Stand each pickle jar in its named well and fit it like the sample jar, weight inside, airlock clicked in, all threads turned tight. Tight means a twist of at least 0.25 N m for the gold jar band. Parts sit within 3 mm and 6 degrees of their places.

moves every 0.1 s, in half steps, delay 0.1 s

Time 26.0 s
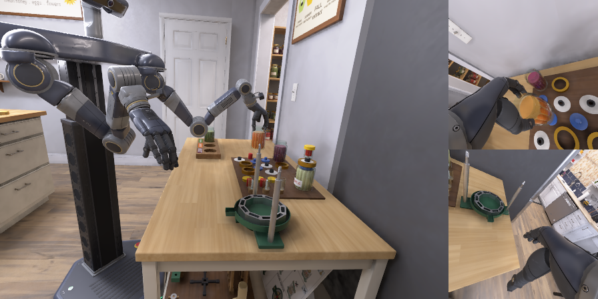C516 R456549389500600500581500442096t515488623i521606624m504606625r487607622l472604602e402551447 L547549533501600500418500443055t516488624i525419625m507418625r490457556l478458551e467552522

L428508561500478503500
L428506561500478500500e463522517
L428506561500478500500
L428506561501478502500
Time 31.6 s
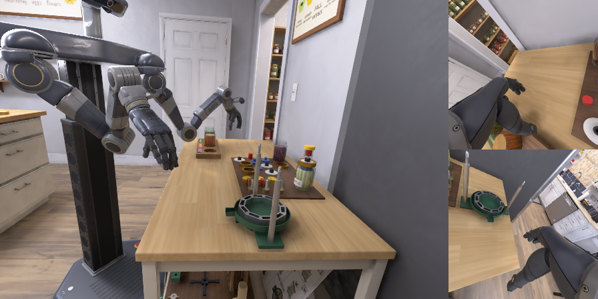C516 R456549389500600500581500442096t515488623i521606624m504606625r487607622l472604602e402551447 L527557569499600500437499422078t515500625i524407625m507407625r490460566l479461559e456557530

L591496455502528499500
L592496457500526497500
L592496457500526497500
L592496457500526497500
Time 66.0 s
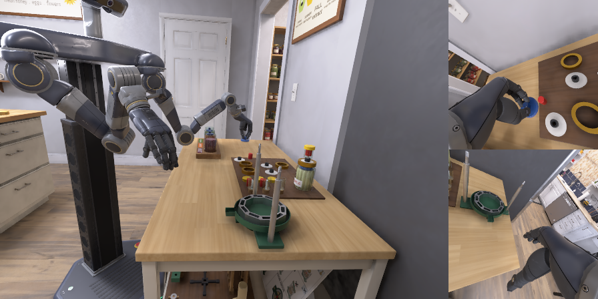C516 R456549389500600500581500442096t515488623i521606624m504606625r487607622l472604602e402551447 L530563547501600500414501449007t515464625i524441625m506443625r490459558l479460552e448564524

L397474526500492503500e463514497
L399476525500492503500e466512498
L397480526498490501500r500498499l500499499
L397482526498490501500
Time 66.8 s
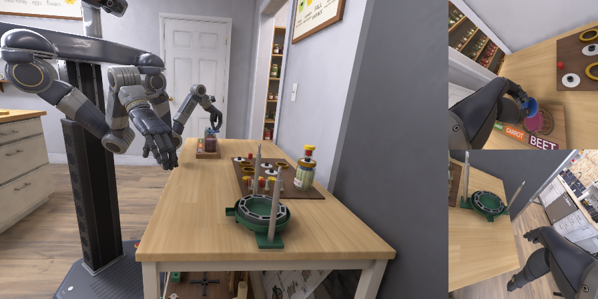C516 R456549389500600500581500442096t515488623i521606624m504606625r487607622l472604602e402551447 L488557558500600500421500438007t515464625i524441625m506443625r490457556l478458551e432570520

L482510503500498500500
L493502500
hold
hold
L497500500
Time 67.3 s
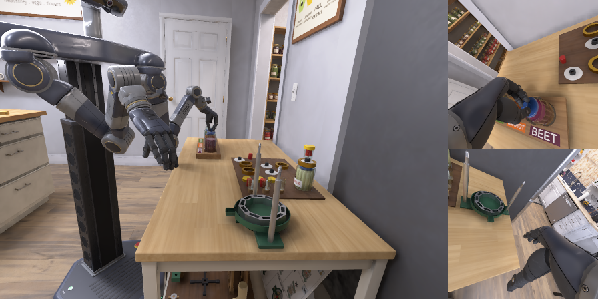C516 R456549389500600500581500442096t515488623i521606624m504606625r487607622l472604602e402551447 L486559559500600500422500438007t515464625i524441625m506443625r490457556l478458551e430571518

L496506501
L494508502
L497508502
L497510500
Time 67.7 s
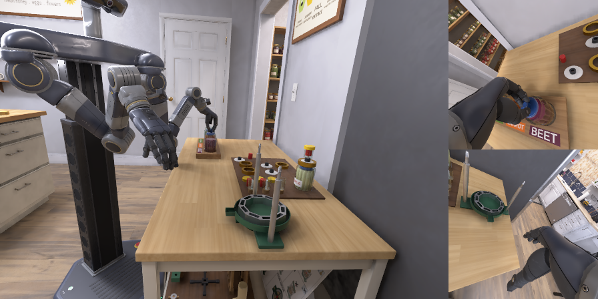C516 R456549389500600500581500442096t515488623i521606624m504606625r487607622l472604602e402551447 L485561559500600500422500438007t515464625i524441625m506443625r490457556l478458551e429571517

L497510500
L497510500t500487496i498508497
L497510500
L497510500
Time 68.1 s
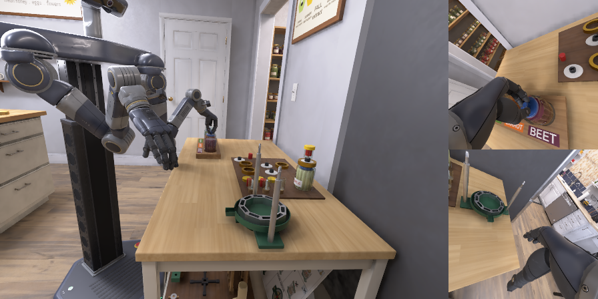C516 R456549389500600500581500442096t515488623i521606624m504606625r487607622l472604602e402551447 L485564559500600500422500438007t515464625i523441625m506443625r490457556l478458551e427572514

L497508500
L497508500
L497506500
L497502500
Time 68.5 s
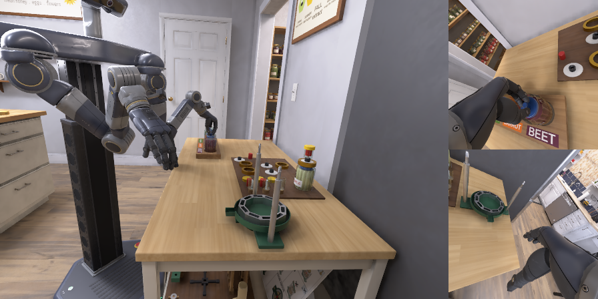C516 R456549389500600500581500442096t515488623i521606624m504606625r487607622l472604602e402551447 L485566559500600500422500438007t515464625i523441625m506443625r490457556l478458551e425572513

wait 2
L497500500t500493498i499504499m500503499
Lt500499500i500501500m500501500
L497500500t500501500i500499500m500499500
L497500500t500503500i500497500m500497500
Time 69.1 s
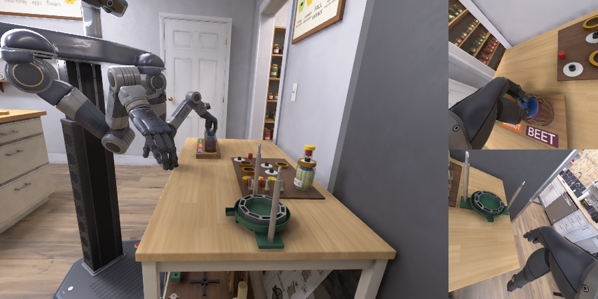C516 R456549389500600500581500442096t515488623i521606624m504606625r487607622l472604602e402551447 L485566559500600500422500438009t515465625i524440626m506442626r490457556l478458551e425572512

L497496500t500503500i500496500m500496500
L497490500t500507500i500493500m500491500r500501502l500501501
L500476497t500513500i500487500m500486500r500502504l500501503
L508464491500504500500i500491500r500503505l501502506
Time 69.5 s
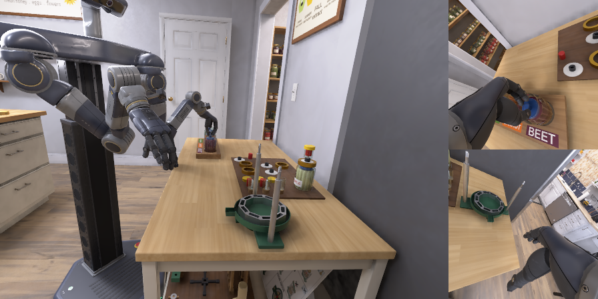C516 R456549389500600500581500442096t515488623i521606624m504606625r487607622l472604602e402551447 L485565559500600500422500438021t514471625i524435625m506436625r490458557l478458551e426572514

L533474471500510500500t501507499r500501506l501501504
L559490449500516500500
L572504437500520500500r500499503l500500502
L578512435500522500500m501500500r500500502
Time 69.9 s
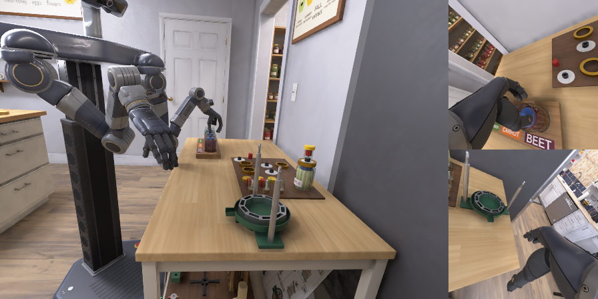C516 R456549389500600500581500442096t515488623i521606624m504606625r487607622l472604602e402551447 L495561551500600500416500445038t515480624i524427626m506426626r490459563l479460556e432570517

L578516435500522500500r500500502e518496507
L577518433499522498500l500500502
L576522434499522498500r500501501
L577524436500522497500
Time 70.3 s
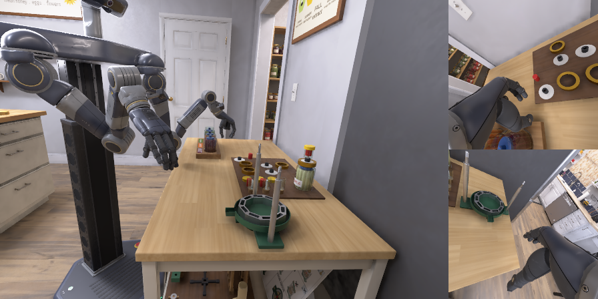C516 R456549389500600500581500442096t515488623i521606624m504606625r487607622l472604602e402551447 L513565536499600500408499460038t515480624i524427626m507426626r490459565l478460558e438569518

L577524436500522497500l501501501
L577522433499520498500
L577524433499520498500
L577524436500522497500
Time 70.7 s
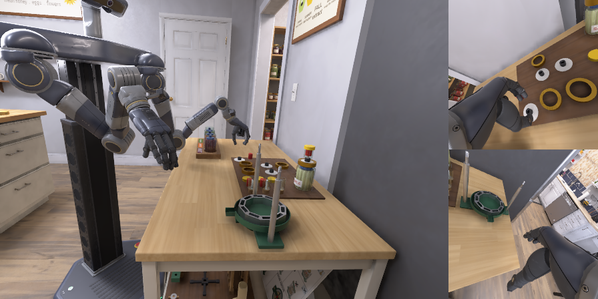C516 R456549389500600500581500442096t515488623i521606624m504606625r487607622l472604602e402551447 L531571522499600500403499476038t515480624i524427626m507426626r490460566l479461560e446566518

L577524436500522497500e544480505
L577526436499522498500
L575530437499520498500
L574532438499520498500
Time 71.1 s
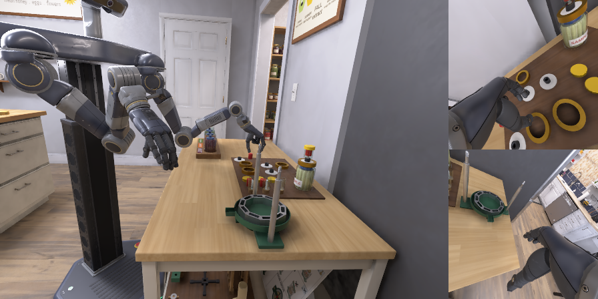C516 R456549389500600500581500442096t515488623i521606624m504606625r487607622l472604602e402551447 L549577507499600500400499492038t515480624i524427626m507426626r490460566l479461560e457561518

L567536443499520498500
L559538452499516496500
L541534467499510496500
L520528483499506498500
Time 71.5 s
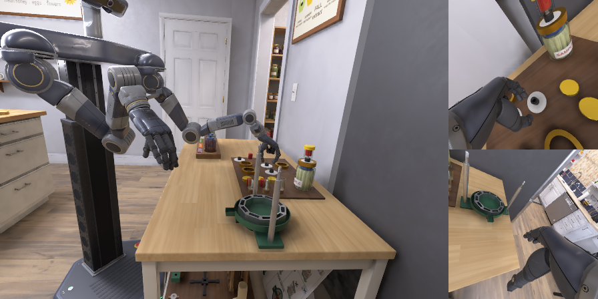C516 R456549389500600500581500442096t515488623i521606624m504606625r487607622l472604602e402551447 L563586495499600500400499506038t515480624i524427626m507426626r490460566l479461560e465555515

L505514494
hold
hold
L497512502t500496500i500505500m500505500
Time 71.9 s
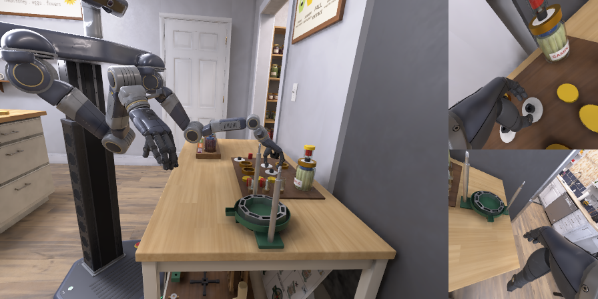C516 R456549389500600500581500442096t515488623i521606624m504606625r487607622l472604602e402551447 L565588494500600500400500507038t515480624i524427626m507426626r490460566l479461560e465555514

L497526502m500506500
L498526501i500506500m500506500
L498516501t500496501i500506500m500506500
L497506500i500506500m500506500
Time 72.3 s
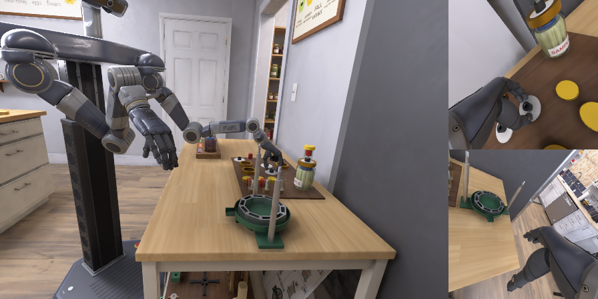C516 R456549389500600500581500442096t515488623i521606624m504606625r487607622l472604602e402551447 L565593494500600500400500507029t515476624i524433626m507433626r490460566l479461560e464556514

Lt500496500i500506500m500506500
Lt499494500i500506500m500506500
Lt499494500i500506500m500506500
Lt500497500m500506500
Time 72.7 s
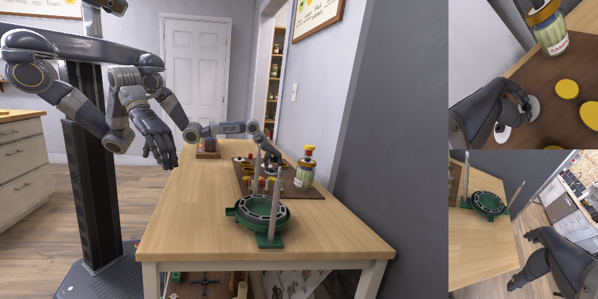C516 R456549389500600500581500442096t515488623i521606624m504606625r487607622l472604602e402551447 L565594494500600500400500507017t515472625i524440626m507440626r490460566l479461560e464556514

Lt500495499i500503499m499502499
Lt501488496i499505498m499504497r500499498l500500498
L497496502t502481494i498508497m499506496r500500497
L493482508t502481494i498509497m500508496r500500497l501500497
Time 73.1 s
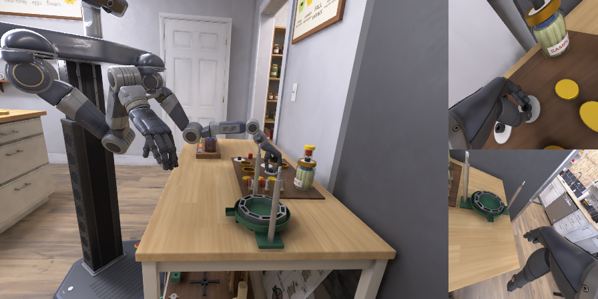C516 R456549389500600500581500442096t515488623i521606624m504606625r487607622l472604602e402551447 L565594494500600500400500507014t515470625i524441626m506441625r490460565l479461559e464556514

L485466516502496499500t502481494i498511496m500509496r500500497
L471456539502490499500r500500497l501499497
L456454562500486500500r500500497
L445458578498484501500m499508497r500500497l500500498
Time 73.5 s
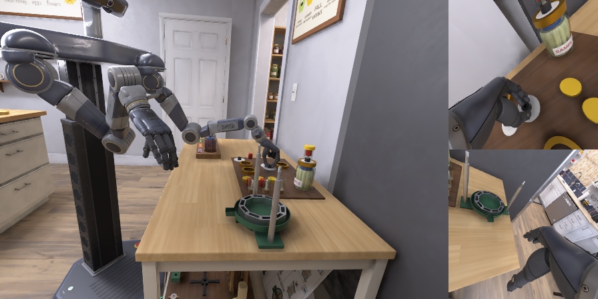C516 R456549389500600500581500442096t515488623i521606624m504606625r487607622l472604602e402551447 L561587501500600500400500502013t515470624i524441626m507442625r490460561l479460555e460559516

L442464583500484500500r500499497l500500498e463518525
L440466584500482500500
L440468584501482502500
L439470585501482502500r499499498l500499498
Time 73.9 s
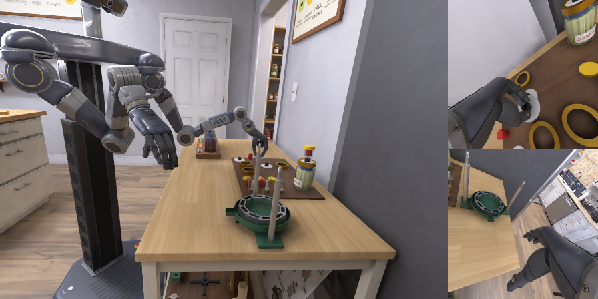C516 R456549389500600500581500442096t515488623i521606624m504606625r487607622l472604602e402551447 L548579519501600500401501489013t515470624i524441626m506442625r491459558l479460553e451563521

L440472587500480500500
L440472587500480500500
L440472587500482503500r500498499l500499499
L439472585500482503500
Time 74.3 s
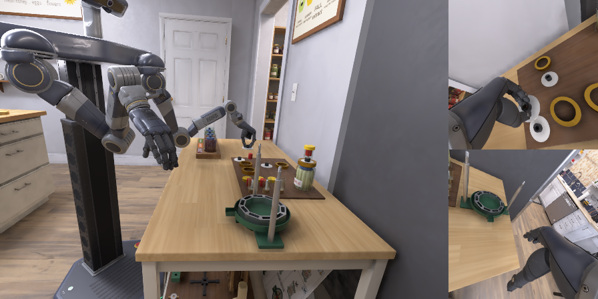C516 R456549389500600500581500442096t515488623i521606624m504606625r487607622l472604602e402551447 L535573538501600500403501474013t515470624i524441626m506442625r490459556l478459551e446565523

L440472584500482500500
L441472586500482500500e487498522
L441472586501482502500e490496527
L439470585501482502500
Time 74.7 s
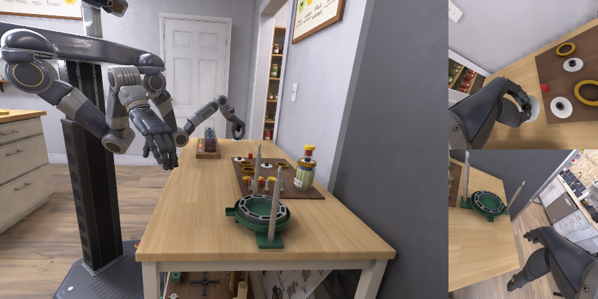C516 R456549389500600500581500442096t515488623i521606624m504606625r487607622l472604602e402551447 L522567558500600500408500461013t515470624i524441626m506442625r490457556l478458551e443565527

L439472585500480500500
L440472584500480500500
L440472584500482500500
L441472586501482502500
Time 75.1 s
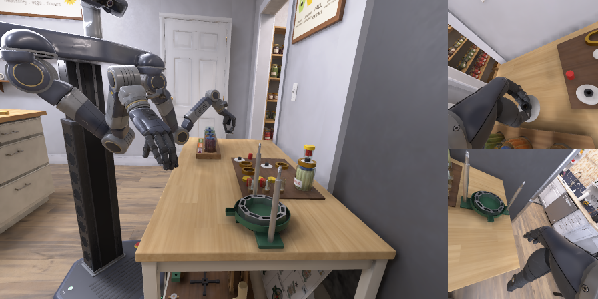C516 R456549389500600500581500442096t515488623i521606624m504606625r487607622l472604602e402551446 L509561577500600500415500448013t515470624i524441626m506442625r490457556l478458551e442563533

L440472587501482502500
L439476585500482500500
L439478585502480499500
L440482587500480500500
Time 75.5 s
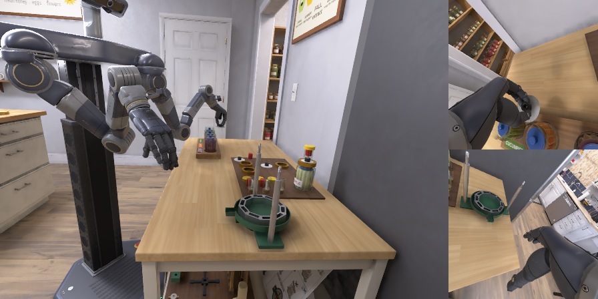C516 R456549389500600500581500442096t515488623i521606624m504606625r487607622l472604602e402551446 L496556596500600500423500436013t515470624i524441626m506442625r490457556l478458551e442559541

L440490587500482500500e513478525
L444506579503482500500e516486511
L452520566503484500500e509492506
L466528542500490500500e508498497
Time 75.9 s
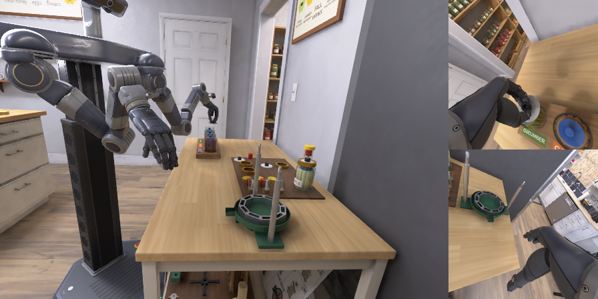C516 R456549389500600500581500442096t515488623i521606624m504606625r487607622l472604602e402551446 L484556615500600500433500426013t515470624i524441626m506442625r490457556l478458551e444556545

L484530519500496500500e504506489
L494518505
L497504500
hold
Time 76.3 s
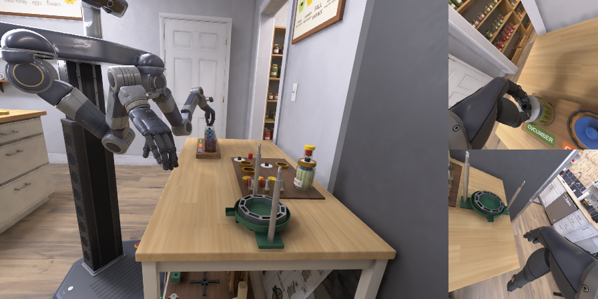C516 R456549389500600500581500442096t515488623i521606624m504606625r487607622l472604602e402551446 L481561619500600500435500424013t515470624i524441626m506442625r490457556l478458551e445556543

hold
L497500500
L498504501
L498508501
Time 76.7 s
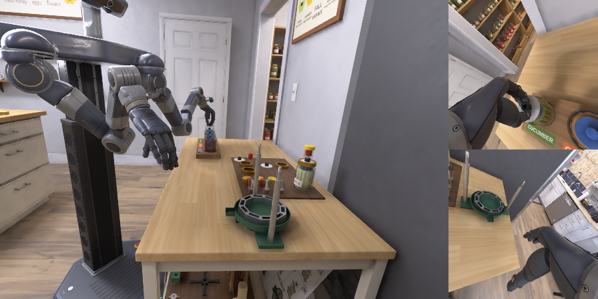C516 R456549389500600500581500442096t515488623i521606624m504606625r487607622l472604602e402551446 L481561619500600500435500424013t515470624i524441626m506442625r490457556l478458551e445557543

L500510500
L500510500i497512496m500507497
L497506500
hold
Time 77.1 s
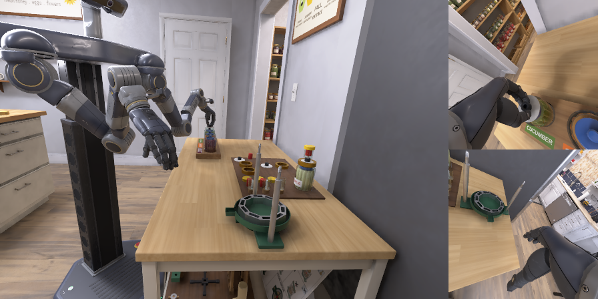C516 R456549389500600500581500442096t515488623i521606624m504606625r487607622l472604602e402551446 L482563619500600500435500424013t515470624i523441626m506442625r490457556l478458551e444557542

hold
Lt501490497i499506498m500504498
L497500500t500499500i500501500m500501500
Lt500501500i500499500m500499500
L496498498t500502500i500497500m500497500
L496494498t500503500i500496500m500496500
L497490500t500506500i500490500m500490500r500501502l500501501
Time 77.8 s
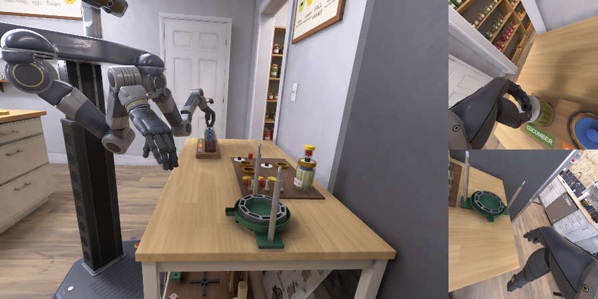C516 R456549389500600500581500442096t515488623i521606624m504606625r487607622l472604602e402551446 L481563619500600500435500424019t515473625i523438626m506439626r490457556l478458551e444557543

L497474500t500509500i500487500m500487500r500502504l500502504
L501462492t500505500i500490500r500501503l500501503
L515462467500504500500r500501506l501501505
L532472439500508500500
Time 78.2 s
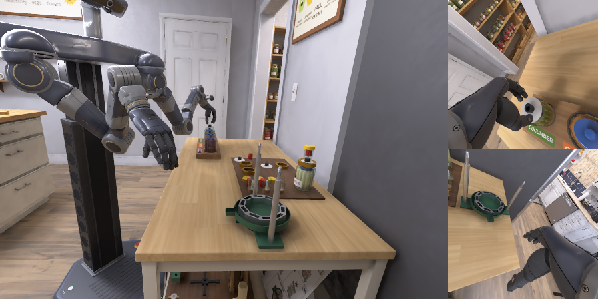C516 R456549389500600500581500442096t515488623i521606624m504606625r487607622l472604602e402551446 L483556616500600500434500425039t515480625i523426626m506427626r490459560l478460554e446555544

L545492422500510500500i500501500r500500504l500500503
L547510416500512500500r500500502l500500502
L546520414500512500500r500500502l500500502
L546524414500512500500
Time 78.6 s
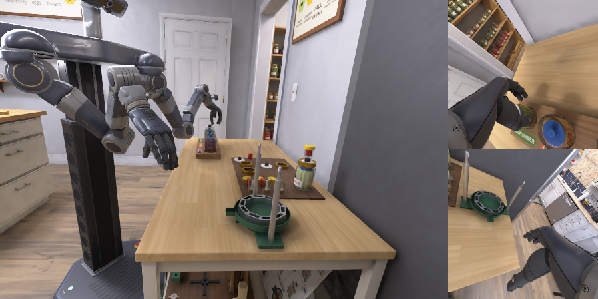C516 R456549389500600500581500442096t515488623i521606624m504606625r487607622l472604602e402551446 L494558598500600501428500431038t515480625i523427626m506426626r490459564l478460558e447560534

L545528417500512500500
L545530417499512498500r500501501
L547532416497512500500l501501501
L545532417498512501500
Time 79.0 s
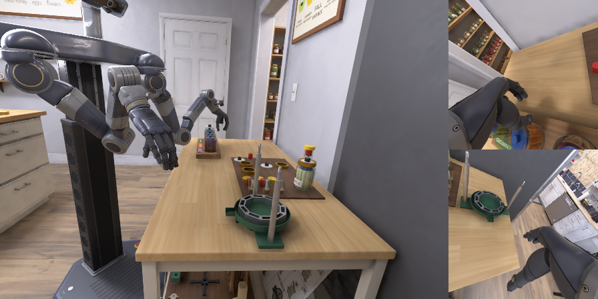C516 R456549389500600500581500442096t515488623i521606624m504606625r487607622l472604602e402551446 L505565579500600500422500437038t515480625i523427626m506426626r490460566l478461559e444566524

L545532417500510500500
L544534418499510498500
L544534418499512498500
L545536420500512500500
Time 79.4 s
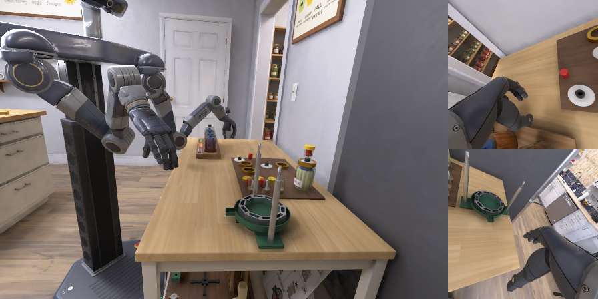C516 R456549389500600500581500442096t515488623i521606624m504606625r487607622l472604602e402551447 L515572560500600500417500444038t515480625i523427626m506426626r490460566l479461560e441569516

L545538420500512500500
L543540421500510500500
L539544429499508498500e486504491
L532544439499508498500
